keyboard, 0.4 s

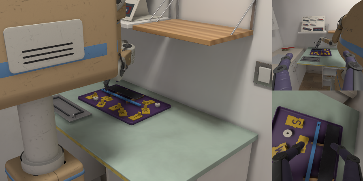R -123 541 1455, -21 89 41, 58 -23 78, 68, tips 0 -43 146, 0 42 147. L -623 169 826, 66 7 75, 75 -2 -66, 126, tips 0 75 146, 0 -74 147. Base. Camera 614, 0 37 93, 100 1 0

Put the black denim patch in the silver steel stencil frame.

R> d51 f24 w26 k6 e6 j10 L> d2 w1
